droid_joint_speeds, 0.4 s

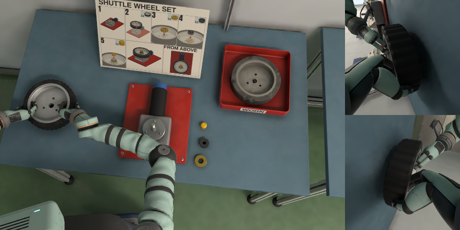R joints 65 24 -66 82 31 -41 -6, 609 62 46, 79 -3 -61, 4 100 0, 21, tips 14 22 104, 20 56 104, 5 56 104. L joints 45 59 -47 87 106 -28 -93, 618 231 43, 78 -4 -62, 5 100 0, 21, tips 12 -21 104, 14 -54 104, 3 -55 105. Torso joints 234. Base. Camera 99 -300 1324, 32 -2 -95, -7 -100 0

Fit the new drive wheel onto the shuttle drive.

[0.28, 0.18, 0.07, 0.31, 0.44, -0.35, 0.07, 0.93, 0.001, 0.010, -0.009, -0.001, -0.004, -0.001, 0.000, -0.003, -0.003, 0.29, 0.31, -0.07, 0.29, -0.04, -0.12, 0.51, 0.92, 0.001, -0.006, -0.006, 0.001, 0.008, -0.003, 0.001, 0.002, -0.001, 0.000, 0.000, 0.000, 0.000]
